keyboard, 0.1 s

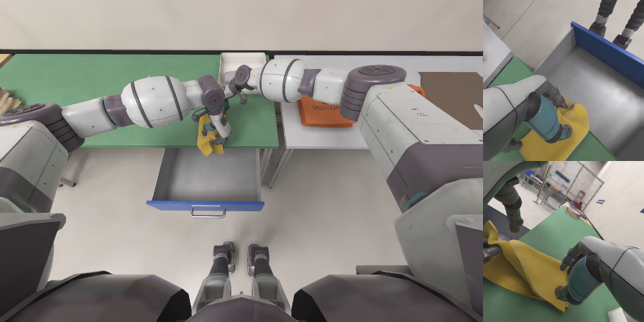R -133 654 622, -19 98 3, -98 -20 8, 38, tips 21 29 153, 30 87 154, 6 87 155. L -145 641 455, -55 82 16, -78 -58 23, 38, tips 21 -29 153, 30 -87 155, 6 -88 155. Base. Head 0 63. Camera 1514, 0 89 45, 100 0 0

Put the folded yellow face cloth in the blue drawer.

R> a3 f4 s2 q1 l2
